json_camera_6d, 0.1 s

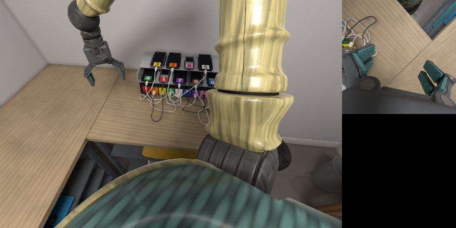R -264 -145 628, 2 69 73, -95 25 -20, 112. Base. Head -50 51. Camera 629, 0 -62 -78
{"arm": {"position": [-0.264, -0.145, 0.628], "rotation": [0.321, 0.682, -0.656, -0.947, 0.249, -0.204], "gripper": 0.112}, "base": [0.000, 0.000, 0.000], "head": [-0.864, 0.897]}

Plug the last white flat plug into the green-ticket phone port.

{"done": true}
